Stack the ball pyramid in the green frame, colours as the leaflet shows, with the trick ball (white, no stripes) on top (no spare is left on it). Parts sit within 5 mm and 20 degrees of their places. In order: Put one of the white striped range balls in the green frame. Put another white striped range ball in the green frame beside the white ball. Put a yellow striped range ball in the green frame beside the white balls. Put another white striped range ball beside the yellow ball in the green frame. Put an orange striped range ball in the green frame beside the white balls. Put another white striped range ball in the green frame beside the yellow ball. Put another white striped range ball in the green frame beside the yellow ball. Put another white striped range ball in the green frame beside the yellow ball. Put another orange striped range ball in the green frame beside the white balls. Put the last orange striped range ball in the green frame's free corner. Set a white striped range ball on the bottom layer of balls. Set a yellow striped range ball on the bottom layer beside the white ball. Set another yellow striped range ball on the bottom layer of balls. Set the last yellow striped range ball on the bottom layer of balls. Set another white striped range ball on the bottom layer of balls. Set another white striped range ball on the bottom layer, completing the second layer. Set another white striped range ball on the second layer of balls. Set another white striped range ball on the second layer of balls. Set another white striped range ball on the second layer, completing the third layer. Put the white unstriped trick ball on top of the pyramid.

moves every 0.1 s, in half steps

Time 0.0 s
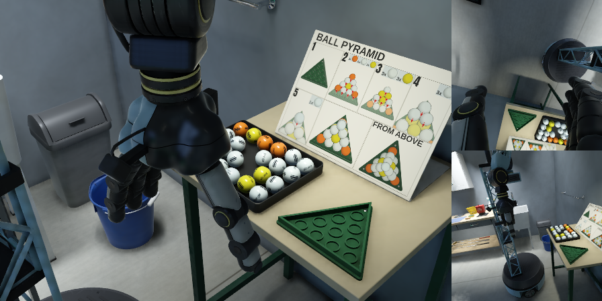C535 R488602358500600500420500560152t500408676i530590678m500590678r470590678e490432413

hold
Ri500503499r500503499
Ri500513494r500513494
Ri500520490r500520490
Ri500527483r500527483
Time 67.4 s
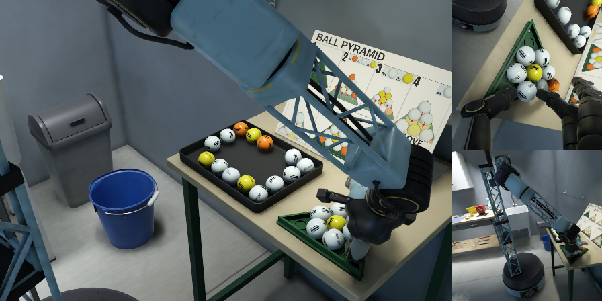C535 R563672426498585552532451581036t500469676i530595676m500528678r470599675e482532377

R501518502t500502499m500497499
R500510500t500499500m500501500r500501500
R498506501r500501500
Rt500499500
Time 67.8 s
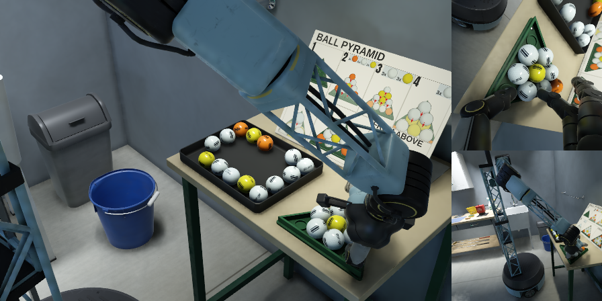C535 R563675426498585552532451581038t500468676i530595676m500530678r470599675e482534379

Rt500498500i500502499m500501500r500501499
Rt500496500m500503500
Rm500504500
Ri500504498m500502500r500504498
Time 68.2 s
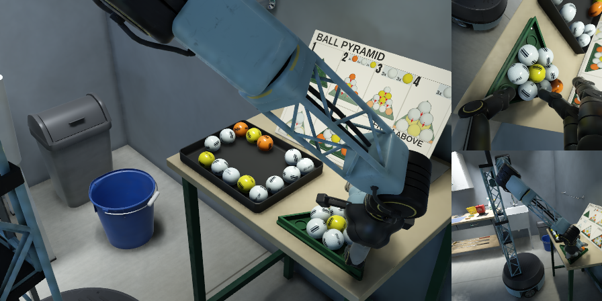C535 R563675426498586552532452581044t500465676i530597676m500533678r470600674e482534379

R500498500i500516491m500501500r500514492
R500494500t500499500i500517490r500516490
R500486500i500516489r500513491
R500468500i500514490m500501500
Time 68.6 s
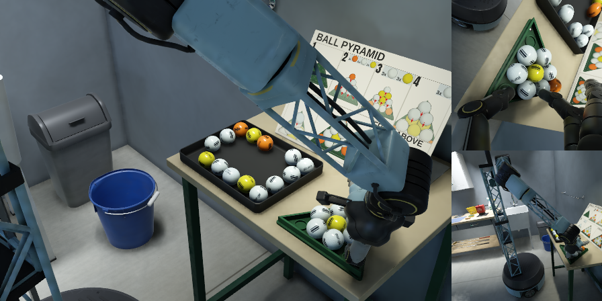C535 R563673426498586552532452581046t500464676i530615665m500533678r470617664e482533378

R498452504i500511492r500505496
R489444518r500505496
R481450539500498500500i500502498r500505495
R470464564498494501500i500501498r500505496
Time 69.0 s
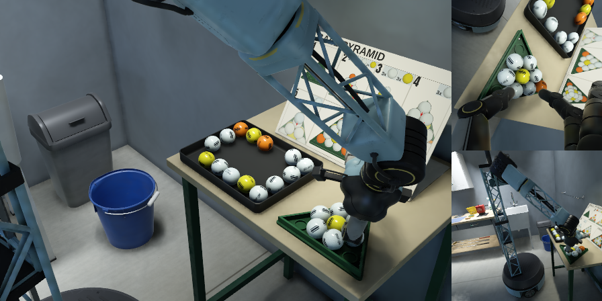C535 R561663430499586551532452582046t500464676i530622659m500534678r470621661e482521374

R460482583499494503500i500503497r500505496
R454494596499494503500i500503497
R453498599498492501500i500503497r500503497e526476524
R452498600498492501500i500503497
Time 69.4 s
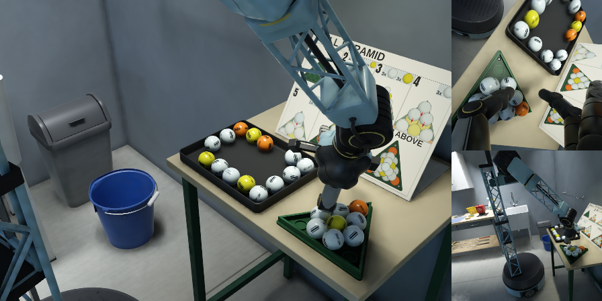C535 R550661452495587550528454584046t500464676i530620661m500534678r470625657e488514378

R452498600498492501500i500503497
R452498600497492502500i500503497
R450500601497494502500
R452498600498494501500i500503497
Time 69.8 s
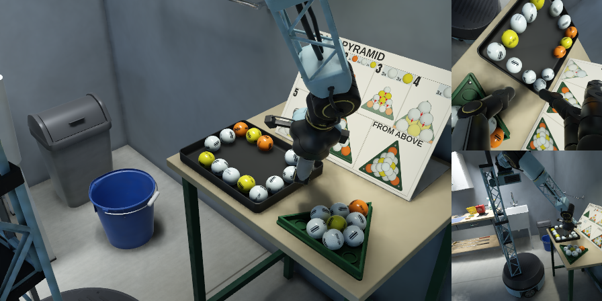C535 R540661474492588547524456586046t500464676i530618663m500534678r470625657e497507389

R452500600498492501500i500503497
R453498599498492501500i500503497
R453498602498492501500
R452500600497492499500
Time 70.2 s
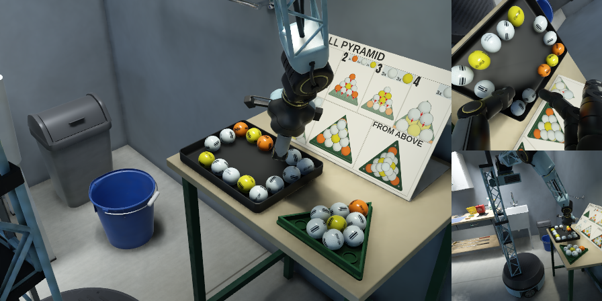C535 R530660492489588546520457588046t500464676i530616664m500534678r470625657e506503405

R453500599497494499500
R453498599497494502500
R449500599497492502500
R452504600497492499500i500506495
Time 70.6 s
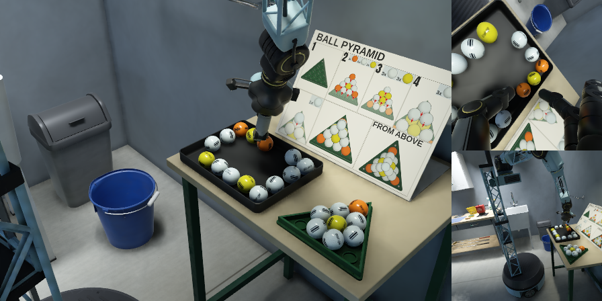C535 R519661516486589543515459590046t500464676i530616665m500534678r470625657e514499428

R453508599497494499500
R459512589498494501500
R464516574498494501500i500505496
R476512546i500505496
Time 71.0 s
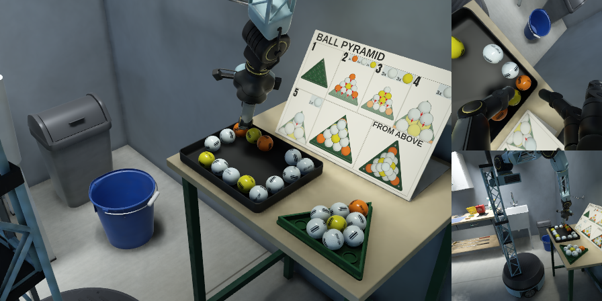C535 R510664534484590541511461591047t500464676i530620661m500534678r470625657e518499450

R487506526i500505496
Ri500504496
hold
Ri500503497
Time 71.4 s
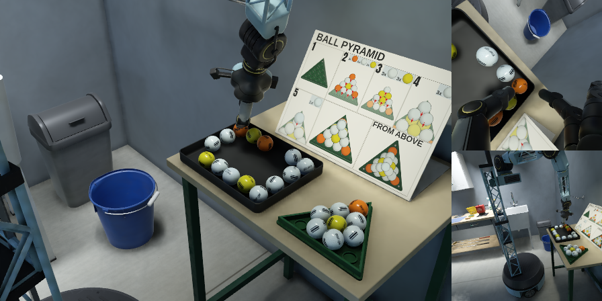C535 R509664536484590541511461591047t500464676i530622660m500534678r470625657e518499454

hold
R498502501
R498514501i500504496
R499528503
R499538503
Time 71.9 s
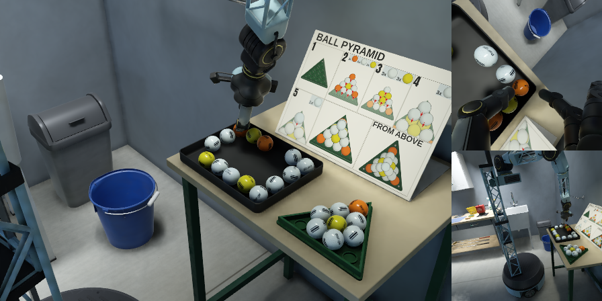C535 R509668536484590541511461591047t500464676i530622659m500534678r470625657e518502454

R500540500i500503497
R499534498
R500526500499500498500t500501500i500503497m500499500
R498518501t500505500m500495500
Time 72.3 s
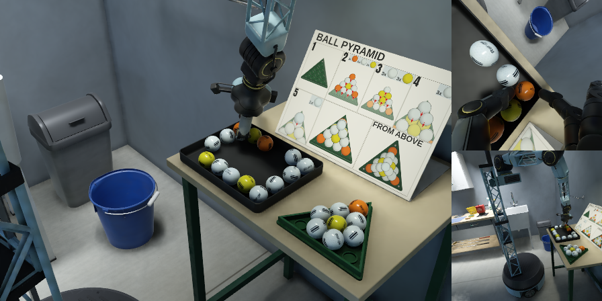C535 R509675536484590541511461591046t500465676i530621660m500534678r470625657e518509455

R498512501
R502506499500500500500t500505500m500495500
Rt500505500m500495500
Rt500501500m500499500
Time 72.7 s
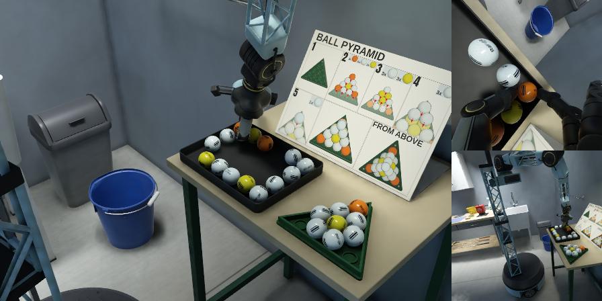C535 R509676536484590541511461591037t500469676i530621660m500530678r470625657e517511455

Rt500502499i500503498m500494498r500498502
Rt500505498i500499501m500489497r500493506
R499494498t500507498i500494505m500487496r500493506
R499486498i500492506m500489497r500492506
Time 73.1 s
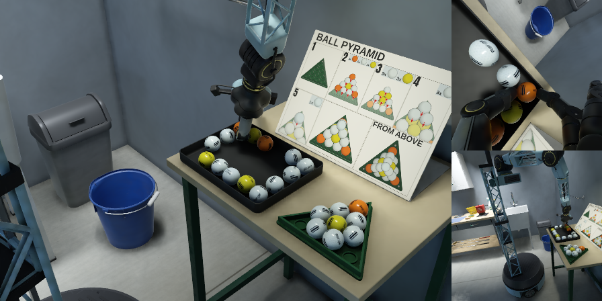C535 R509676536484590541511461591036t500469676i530620661m500529678r470620661e517510455

R500468500t500508498i500491507m500489497r500492506
R501452497i500493505r500492506
R505444481497502499500i500492505r500492505
R512446461495506499500i500495503r500492505
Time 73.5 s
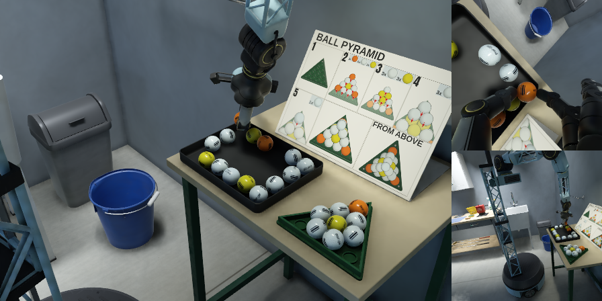C535 R510667534485590540512461592036t500469676i530609669m500529678r470610668e518501455

R520460435492508498500i500495503r500492505
R525476416489510497500i500494503r500492505
R529490402489512497500i500494503r500492504
R532496400486514496500i500495503r500495502
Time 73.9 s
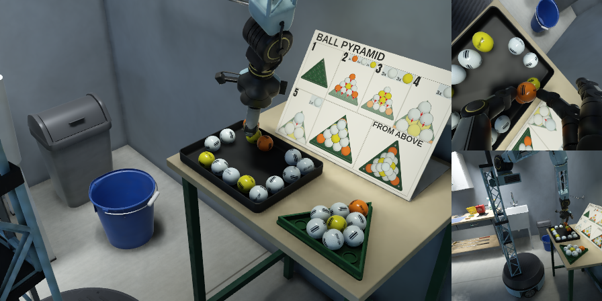C535 R515661517490593535518467593036t500469676i530602673m500529678r470600674e518489450

R531500399486514496500i500495502r500497501
R532500400486512496500r500496501
R532500396485512497500
R532498396485512497500i500497501r500498501
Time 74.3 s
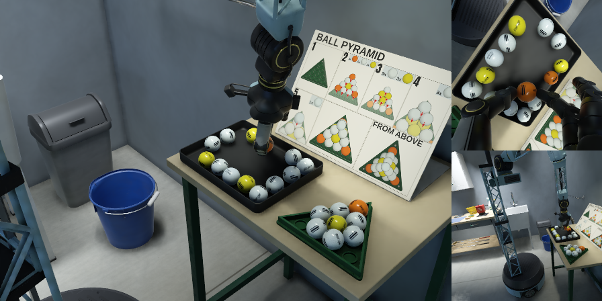C535 R523661492496597525527477593036t500469676i530597675m500529678r470594676e517483446

R534498399486512496500
R531500399486514496500
R533500398485514497500
R531498399485512497500
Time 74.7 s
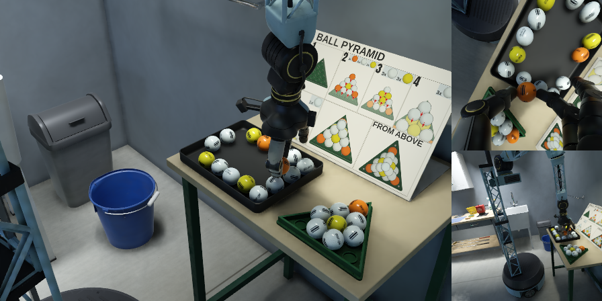C535 R530661470500599516536486592036t500469676i530595676m500529678r470595676e516480441

R532500400486510499500
R531502401486512499500
R528504410486510499500
R524506426487508498500
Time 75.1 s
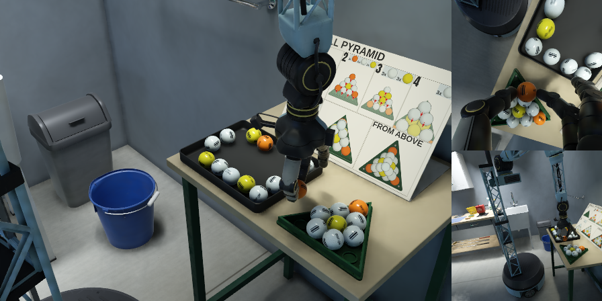C535 R537662450501600506543494590036t500469676i530595676m500529678r470594676e515479437

R516506452492506498500
R507504475496504500500
R503500489
R501500497
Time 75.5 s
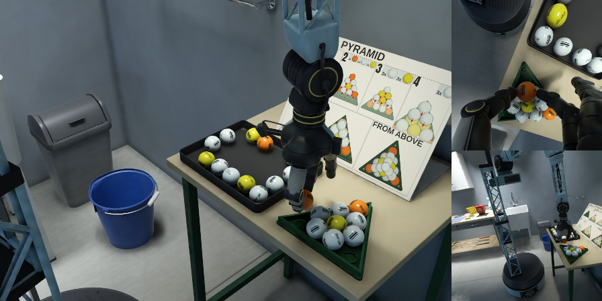C535 R538662445501600504545496589036t500469676i530595676m500529678r470594676e515480436

hold
hold
R497514502
R497532502
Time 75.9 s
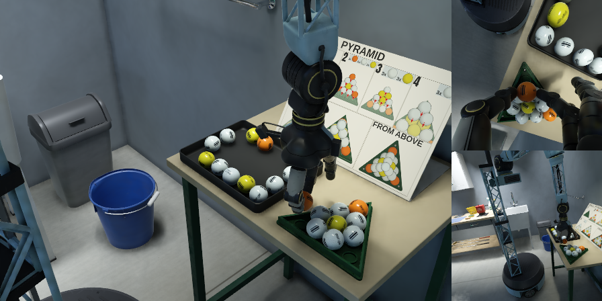C535 R538665445501600503545497589036t500469676i530595676m500529678r470594676e515481437

R496542500
R498540501
R500532500
R500526500t500506499m500492498
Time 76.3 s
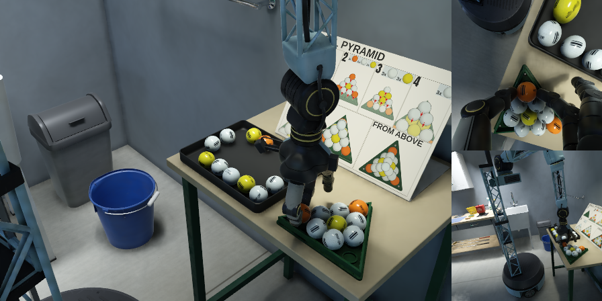C535 R538672445501600503545497589036t500469676i530595676m500529678r470594676e516489437

R502518499t500502500m500497500
R498512501t500499500m500501500
hold
Rt500499500
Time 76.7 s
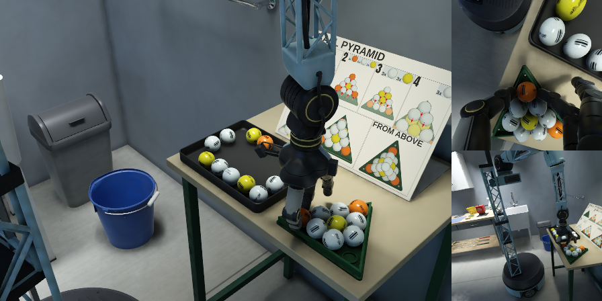C535 R538675445501600503545497589039t500468676i530595676m500530678r470594676e516492437

R500500500t500499500m500501500
Rt500497500m500503500
hold
Rt500497500i500507497r500507497
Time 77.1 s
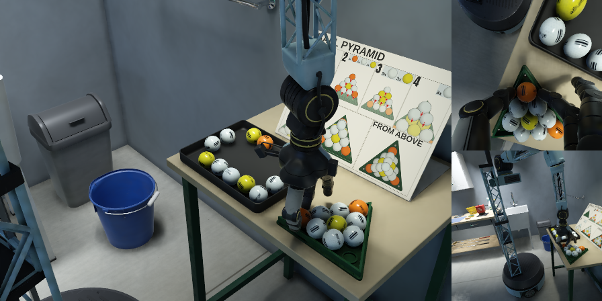C535 R538675445501600503545497589043t500466676i530595676m500533678r470595676e516492437

R500498500i500516491r500518490
R500494500i500517491m500501500r500520489
R501486502t500499500i500516490r500518488
R500470507i500514490r500513490
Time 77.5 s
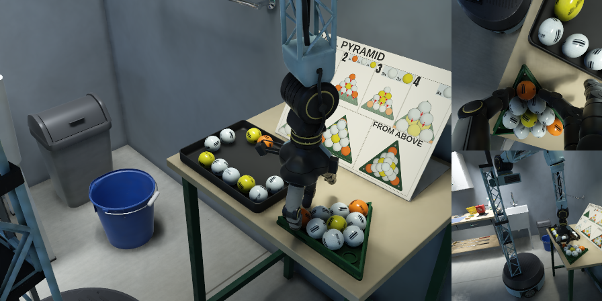C535 R538673445501600503545496589046t500464676i530615665m500533678r470617664e516491437

R496454516502498499500i500511491r500505496
R491450540503494498500r500505496
R486456564505490497500i500504497r500505496
R484472583508488498500i500502498r500504496
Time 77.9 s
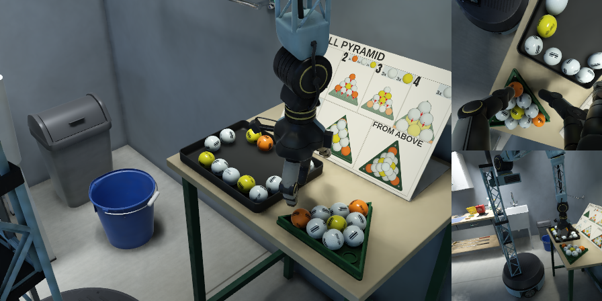C535 R536663455503600506540493591046t500464676i530624657m500533678r470622660e516481442

R482488596510488497500
R480498597510486497500r500504497
R479500600510486497500r500503497
R480500602510486497500r500503497
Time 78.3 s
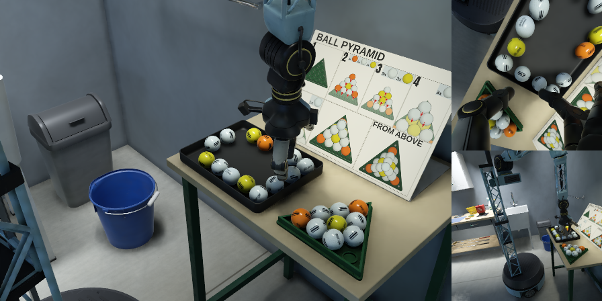C535 R532662476505599514531486594046t500464676i530624657m500534678r470623658e517479452

R479500603511486498500
R479500600512486497500
R481500599512486497500
R481500599511486498500
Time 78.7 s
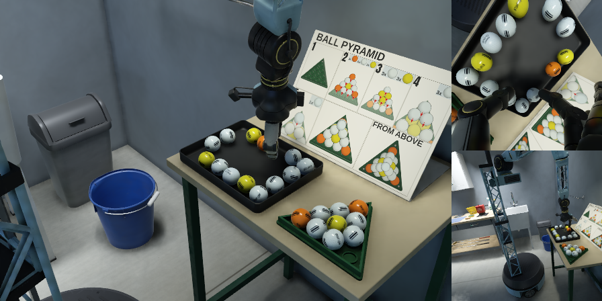C535 R527662498504597522520478595046t500464676i530624657m500534678r470624657e517481461

R481502599511488498500
R482506589510488497500
R485508574508490498500
R491506549506494499500
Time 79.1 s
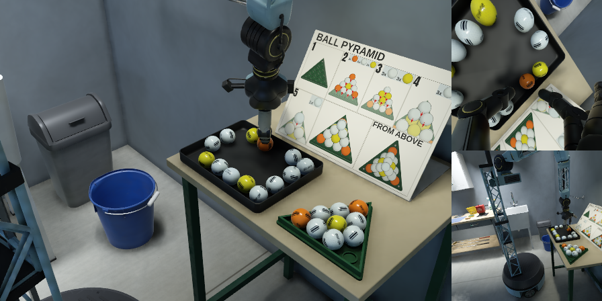C535 R524664516504596528512472595046t500464676i530624657m500534678r470624657e517484470

R496502525504496500500
R498500508
hold
hold
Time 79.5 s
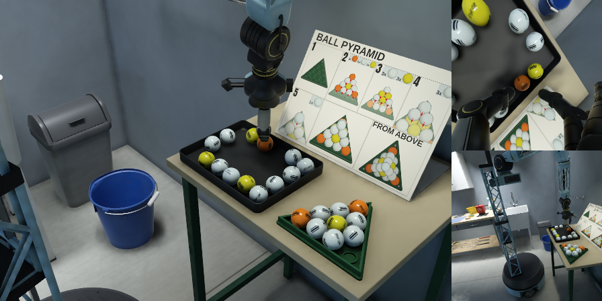C535 R523664518504596529511471595046t500464676i530624657m500534678r470624657e517485471

R499514503
R502530503
R502540503
R501540502
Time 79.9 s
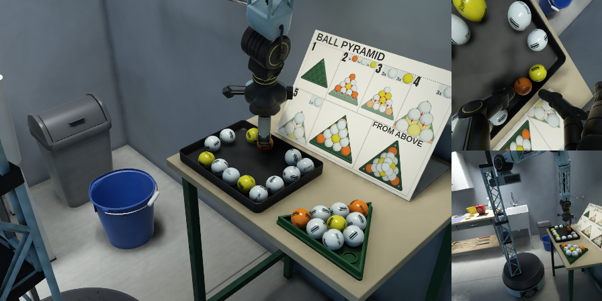C535 R524670519503596529511471595046t500464676i530624657m500534678r470624657e517491471

R498534501
R500526500t500502500m500499500
R500518500t500505500m500495500
R500512500t500505500
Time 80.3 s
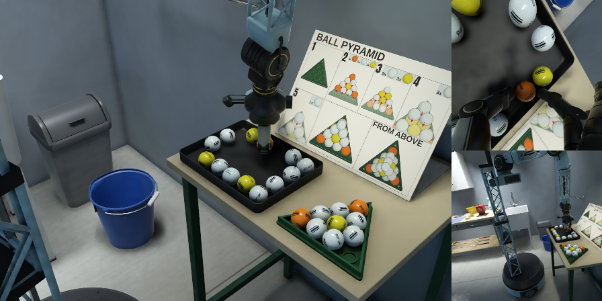C535 R524676519503596529511471595041t500467676i530624657m500531678r470624657e518497471

Rt500505500m500495500
Rt500505500m500499500
R499500498t500502499i500499501m500496499r500499501
Rt500504498i500496504m500491497r500495504
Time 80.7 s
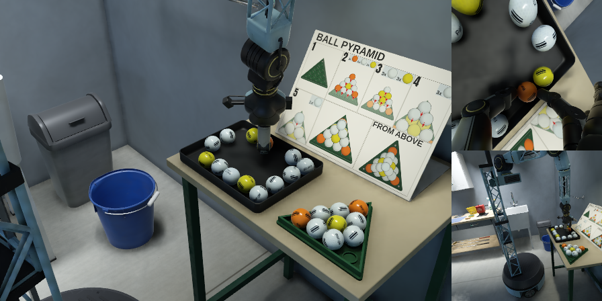C535 R524676518503596529511471595038t500469676i530624657m500530678r470624658e518497471

Rt500506498i500493506m500486496r500493506
R500494500t500507498i500492506m500488497r500492506
R502486496500498500500i500492506r500492506
R508468482499490498500t500508498i500492506r500492506
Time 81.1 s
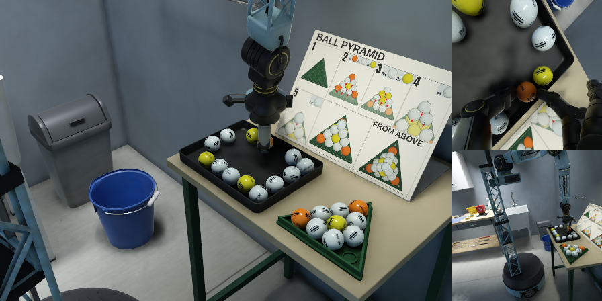C535 R524675518503596529511471595036t500469676i530616664m500528678r470615664e518496471

R513452462497482499500i500492505r500492505
R524444438496470498500i500492505r500492505
R530446416495460496500i500492505r500492505
R535462401494454494500i500492505r500492505
